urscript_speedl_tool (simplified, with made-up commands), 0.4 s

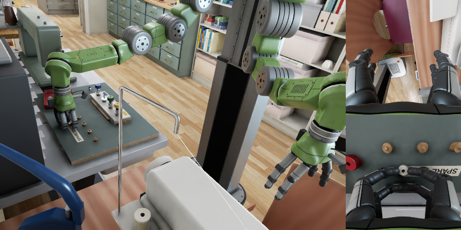R -351 606 831, 0 100 0, 62 0 -79, 14, tips 19 -14 130, 18 15 130, -18 6 126, -18 -7 126. L 366 444 458, 0 100 0, -93 0 -38, 126, tips 18 74 147, 18 -74 147, -18 -74 147, -18 74 147. Base. Camera 625, 6 52 85, 99 -12 0

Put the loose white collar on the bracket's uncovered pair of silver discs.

right: speedl(in_tool([0.012, -0.002, -0.075, 0.00, 0.00, -0.20]), a=5)
right: rq_move(254)
right: set_thumb([0.000, 0.000, 0.000])
right: set_index([0.000, 0.000, 0.000])
right: set_middle([0.000, 0.000, 0.000])
right: set_ring([0.000, 0.000, 0.000])
left: speedl(in_tool([0.000, 0.000, 0.000, 0.00, 0.00, 0.00]), a=5)
left: rq_move(0)
left: set_thumb([0.000, 0.000, 0.000])
left: set_index([0.000, 0.000, 0.000])
left: set_middle([0.000, 0.000, 0.000])
left: set_ring([0.000, 0.000, 0.000])
set_base([0.000, 0.000, 0.000])
